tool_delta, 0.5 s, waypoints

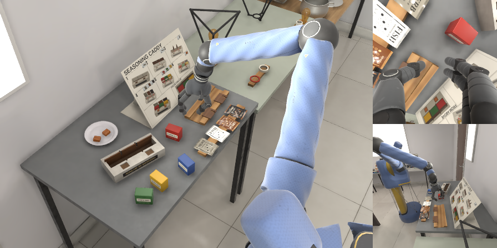R 29 1241 1284, -19 98 -1, -98 -19 -2, 44, tips 0 -34 177, 15 32 178, -15 33 178. Base. Camera 1333, 0 72 69, 100 0 0

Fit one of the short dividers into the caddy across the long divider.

R458429496498487562499t500500500i500500501m500500500 B500500500
